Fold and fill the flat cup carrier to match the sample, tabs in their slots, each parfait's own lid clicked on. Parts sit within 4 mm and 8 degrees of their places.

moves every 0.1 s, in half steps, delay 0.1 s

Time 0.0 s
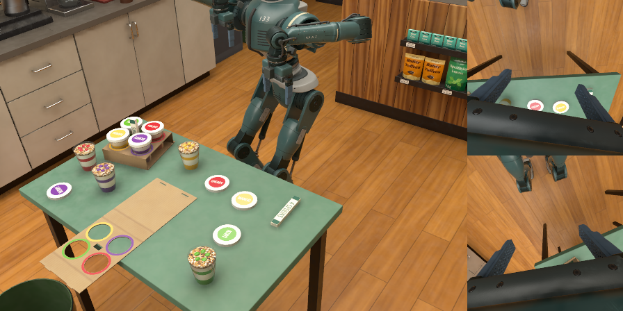C536 R480690715500600501556501417110e432648772 L528703616500600500557500418110e600655638

hold
B502500502
B506502509
B511503518
B517505526
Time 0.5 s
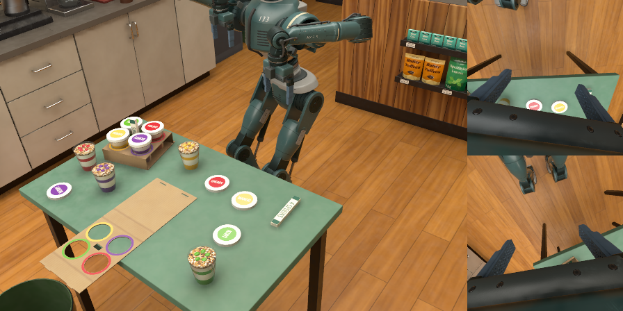C536 R479690713500600501557500418110e432648770 L530703615500600500558500419110e600655638

B523507534
B528509543
B533510551
B537512557
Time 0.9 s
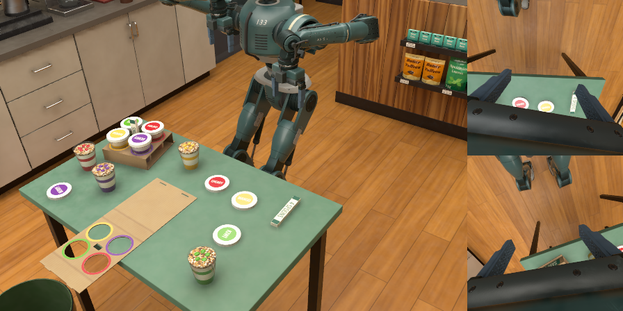C536 R478690698500600501566501425110e425648751 L539703606500600500567500426110e605655637

B541513563
B545515569
B548516574
B550517577
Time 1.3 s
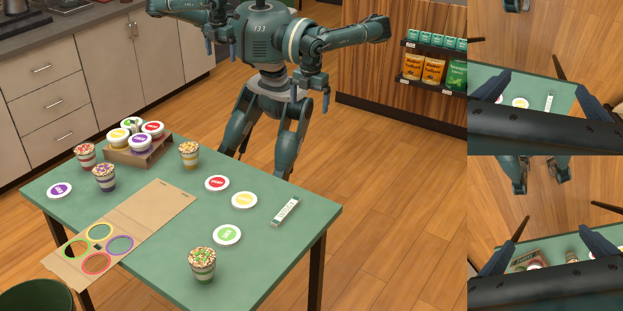C536 R478690671500600501579501439110e416648715 L556703593500600500580500440110e615655636

B551518580
B552519582
B553519583
B553518583
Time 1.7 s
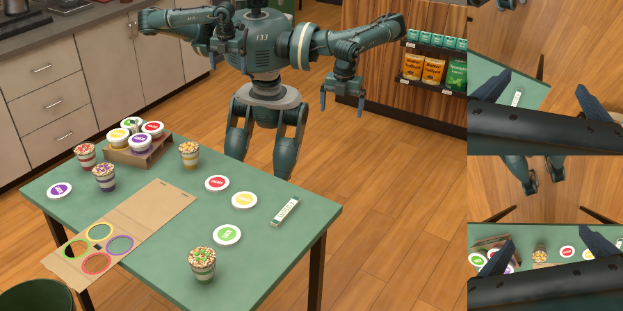C536 R487690640500600501592501460110e416648668 L581703582500600500592500461110e628655638

B553518582
B552518580
B550517577
B547516574
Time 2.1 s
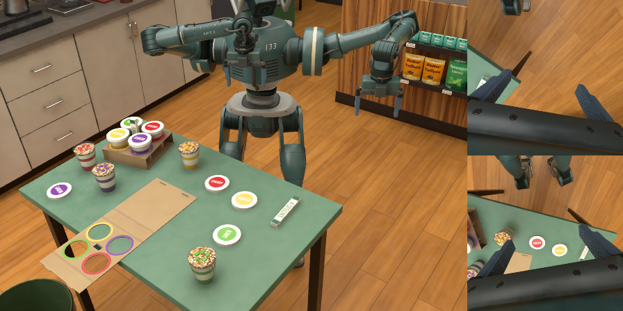C536 R503690610499600501599501483110e427648621 L608703577500600500599500484110e640655643

B544515569
B541514564
B537512557
B533510550
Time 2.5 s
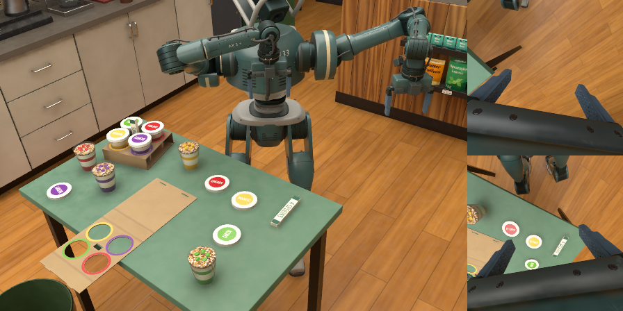C536 R521690590499600501600501503110e446648583 L632704578500600500600500505110e650655650

B528508543
B523507535
B517505527
B511503518
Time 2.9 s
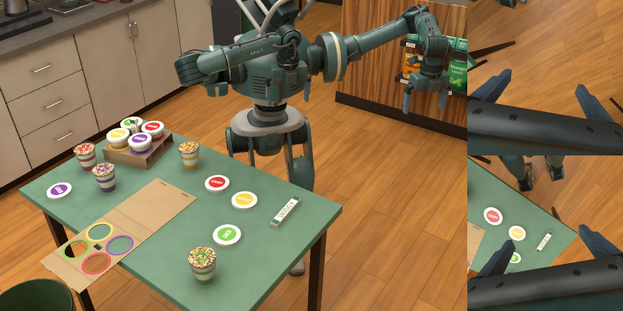C536 R534690579499600501599501516110e462648562 L645704581500600500599500517110e655655655

B506502509
hold
hold
hold
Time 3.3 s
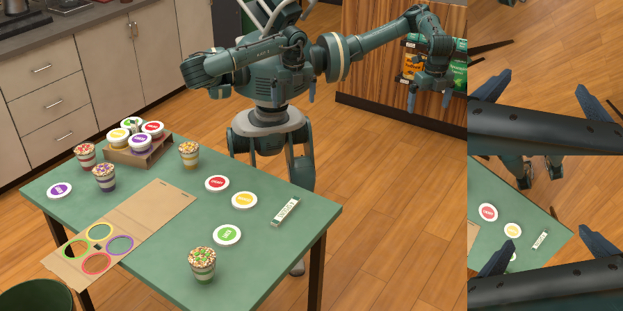C536 R537690577499600501598501518110e466648557 L648703582500600500598500519110e656655656

hold
hold
R500502497500500497460 L499500499499500501460
R500512483503504486460 L493504498496496504460
R501524463506508472460 L486510494490492510460
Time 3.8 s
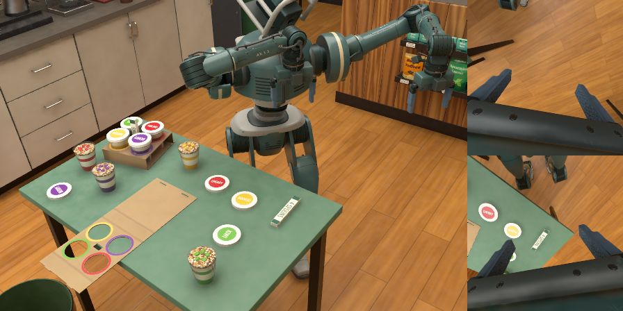C536 R537690577500600500598500518107e466648557 L647703582500600500598500519108e656655656

R494540433504512455466 L482512490484490512460
R487552411497516445500 L478512488481490515460
R470556399486516447500 L466514482478488521460e509552519
R459554399474514458500 L460518475474486525464e499522528
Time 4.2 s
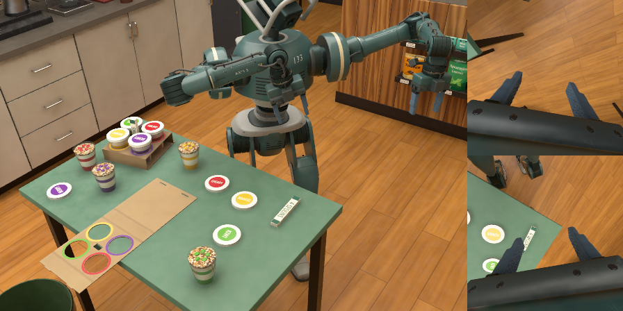C536 R536698564530595501595470509071e447662555 L644706580491599489596511525072e658665659

R447552401465514469500 L457516472473486526500e491492534
R437550405459512478500 L454514469471488528500
R426548408452508485500 L453512465471488528500
R419546412448506492500 L453508462470490529500
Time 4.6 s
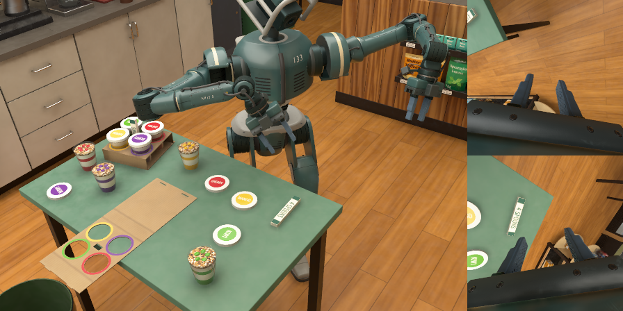C536 R525710543552582476586449510064e423677565 L635709574475591468589535529036e657666666

R411542419446502499500 L451504461470492529500
R407540426442498506500e434520585 L449500458470494529500
R401536431437492513500 L446498455470494529500
R398532437434486518500 L447498453470494529500
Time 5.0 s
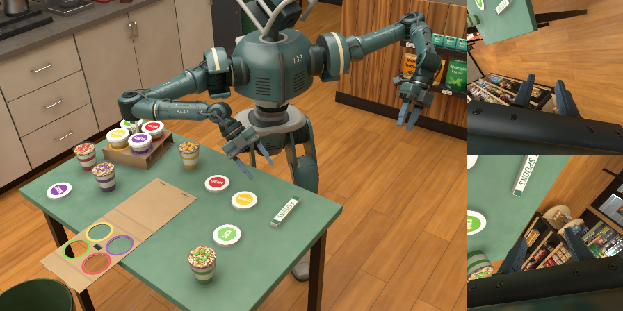C536 R507720526553565446584455529064e407685582 L624711566460575447577559524036e657667668

R394528447434480527500 L447494453470494526500
R398526459434474532500 L447492453470496523500
R409524471440468535500 L453490456471496522500
R420520480448466536500 L456490459475496521500
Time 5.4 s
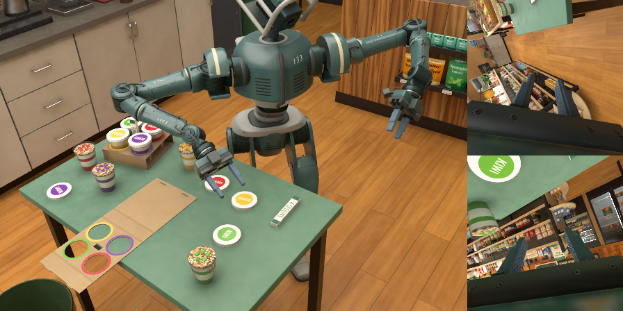C536 R485726514553543427583491556064e398687600 L613710556450553431563576512036e659673665

R425520486452462537500 L456488459476496518500
R427524493454458541500 L454488458474496519500
R429526498462456544500 L456488459474496516500
R436528503471458542500 L461490462477496514500
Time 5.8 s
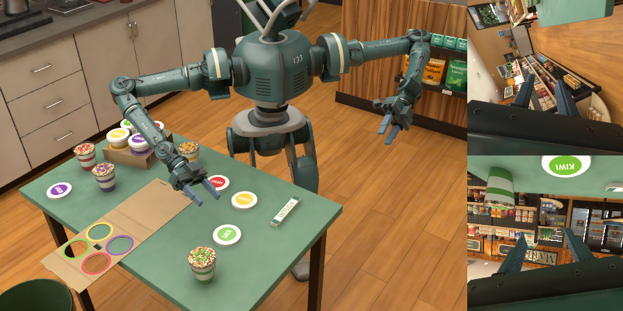C536 R468731511563533430560536571064e396685608 L603707546446531422552586498036e661681658

R445528506476462539500 L465488467481496512500
R457522505484470529500 L472492474486498508500
R472514502491480520500 L479494484490498504500e498526480
R479512501494484517500 L485494490493498504500e495530489
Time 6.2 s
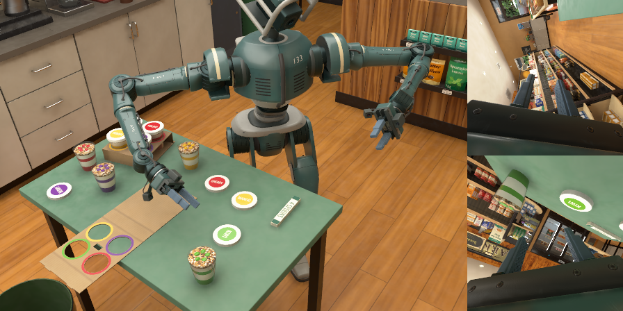C536 R455736512571540442526561575064e396685609 L596705539445515418544589486036e661690650

R477512502494486517500 L486496491494498503500e495542489
R476512504495486515500 L489496488494496503500e489566494
R477510502495486515500 L490496487493494504500e490548490
R477512502495486515500 L490496487493496504500e490538487
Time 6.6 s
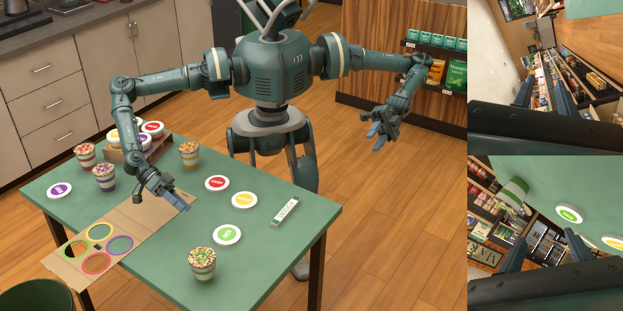C536 R450739512572546449509567574064e396685608 L592704537445509417542589482036e660699648

R455522505495476530500 L479492478487496507500e478574480
R422536505495462549500 L467490465481494509500e453622465
R397542505499456562500 L460486458479490509500e432636455
R381540503504458568500 L457486458477490508500e421624451
